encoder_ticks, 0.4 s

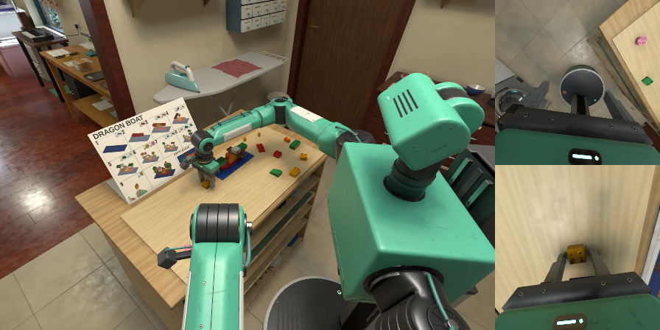R joints 76 59 -83 101 82 -86 -17, 580 -351 27, -1 0 -100, 85 -52 -1, 49. L joints 101 48 -76 128 -70 103 -91, 412 176 253, 0 0 -100, 10 -99 0, 110. Torso joints 554. Base. Camera 354 414 792, 6 -76 -65, -99 -10 3
2917,2718,1100,3194,2986,1066,1855,49,3200,2589,1185,3501,1253,3216,1015,110,554,0,0,2048

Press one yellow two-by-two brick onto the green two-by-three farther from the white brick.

2916,2717,1101,3191,2986,1065,1853,20,3200,2589,1184,3501,1253,3216,1015,110,554,0,0,2048
